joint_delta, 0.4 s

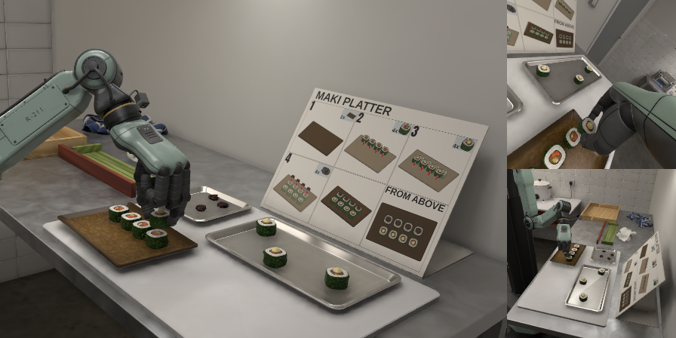R joints -1 0 127 -28 -100 38, 478 -77 90, 1 -1 -100, 66 -75 1, 17, tips 20 29 148, 21 78 150, 8 52 83, -13 49 73. Torso joints 683. Base. Camera 302 -1022 473, 32 90 -29, 95 -32 7

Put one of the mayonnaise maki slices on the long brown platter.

R416417566461468577485t501504499i500497499m500500500r500500501 B500500500
